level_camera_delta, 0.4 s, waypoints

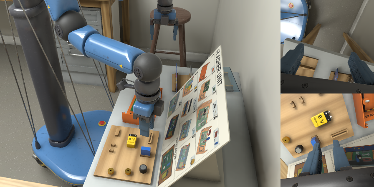R 20 605 594, 0 100 1, 39 -1 92, 26. L 106 576 1154, 0 100 0, 100 0 -5, 94. Base. Camera 695, 0 62 79, 100 0 0

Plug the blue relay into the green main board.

R496508465500474501500 L500500500 B500500500
